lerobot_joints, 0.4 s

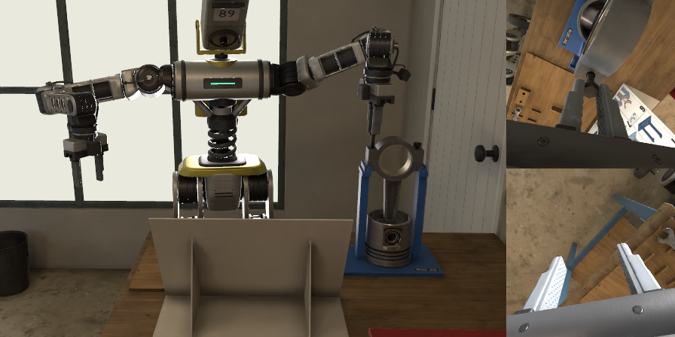R joints 21 81 -18 119 -96 97 -14, 341 -380 212, 0 1 -100, -72 69 0, 60. L joints 130 52 -124 78 114 -94 118, 484 363 371, 0 -1 -100, 99 13 0, 16. Torso joints 478. Base. Camera 1936 -87 737, -95 9 -30, 10 100 0
{"right_j1.pos": 20.7, "right_j2.pos": 80.7, "right_j3.pos": -17.7, "right_j4.pos": 119.1, "right_j5.pos": -95.8, "right_j6.pos": 96.9, "right_j7.pos": -14.4, "right_grip.pos": 54, "left_j1.pos": 130.4, "left_j2.pos": 51.8, "left_j3.pos": -124.4, "left_j4.pos": 78.0, "left_j5.pos": 114.0, "left_j6.pos": -93.9, "left_j7.pos": 117.5, "left_grip.pos": 14, "t1.pos": 477.9, "forward.pos": 0.0, "left.pos": 0.0, "turn_left.pos": 0.0}

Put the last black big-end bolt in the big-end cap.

{"right_j1.pos": 20.6, "right_j2.pos": 80.7, "right_j3.pos": -17.8, "right_j4.pos": 119.1, "right_j5.pos": -95.9, "right_j6.pos": 96.8, "right_j7.pos": -14.4, "right_grip.pos": 54, "left_j1.pos": 126.8, "left_j2.pos": 53.7, "left_j3.pos": -122.4, "left_j4.pos": 80.4, "left_j5.pos": 111.5, "left_j6.pos": -91.7, "left_j7.pos": 118.8, "left_grip.pos": 0, "t1.pos": 478.6, "forward.pos": 0.0, "left.pos": 0.0, "turn_left.pos": 0.0}
